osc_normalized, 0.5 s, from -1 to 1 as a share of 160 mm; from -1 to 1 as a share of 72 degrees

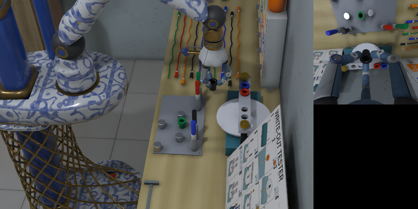R 544 -61 212, -1 1 -100, 60 80 0, 26, tips 0 -20 146, 18 11 146, -19 11 146. Base. Camera 544 -1331 1302, -11 72 -68, 99 8 -7

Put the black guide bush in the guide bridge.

[0.511, -0.359, -0.156, 0.000, 0.002, -0.128, 0.84, 0.000, 0.000, 0.000, 0.000, 0.000, 0.000, 0.000, 0.000, 0.000, 0.000, 0.000, 0.000]
